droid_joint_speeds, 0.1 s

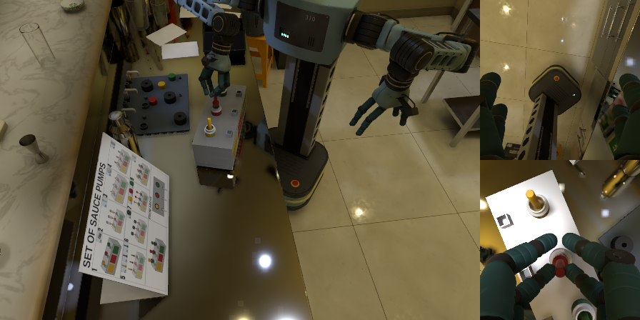R joints 113 51 -102 126 -100 80 -14, 465 -151 241, 44 -1 -90, -1 -100 0, 4, tips 18 -10 131, 19 10 131, -19 12 132, -19 -12 131. L joints 126 72 -101 99 -75 112 -15, 422 380 337, 0 0 -100, 73 -69 0, 112, tips 19 66 131, 19 -66 131, -19 -66 131, -19 66 131. Torso joints 690. Base. Camera 1162 379 1000, -52 -31 -80, -51 86 0

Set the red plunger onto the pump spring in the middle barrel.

[-0.02, 0.02, -0.02, 0.01, -0.04, -0.02, 0.00, 0.97, 0.000, 0.000, 0.000, 0.000, 0.000, 0.000, 0.000, 0.000, -0.010, 0.000, 0.000, 0.000, 0.00, 0.00, 0.00, 0.00, 0.00, 0.00, 0.00, 0.00, 0.000, 0.000, 0.000, 0.000, 0.000, 0.000, 0.000, 0.000, 0.000, 0.000, 0.000, 0.000, 0.000, 0.000, 0.000, 0.00]
